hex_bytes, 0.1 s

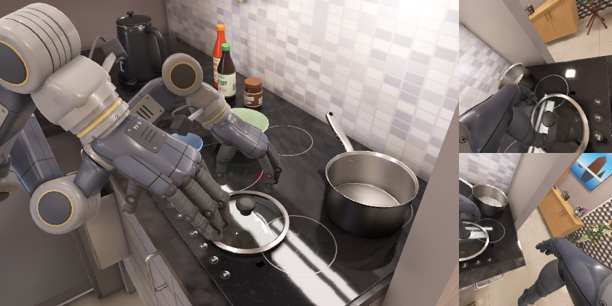R -75 328 335, 0 100 0, 98 0 -20, 96, tips 15 -12 123, 21 106 124, 4 106 125, -13 107 122, -28 104 102. L 20 465 553, -1 100 0, -98 -1 20, 74, tips 15 -3 125, 21 -91 126, 4 -91 125, -12 -92 122, -28 -93 108. Camera 576, -1 58 81, 100 2 0

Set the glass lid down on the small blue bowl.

8008008008008008000008008008008008008008008008008008008008008008007FB8058028008008003AD800800800800800800800800800800800800800800800
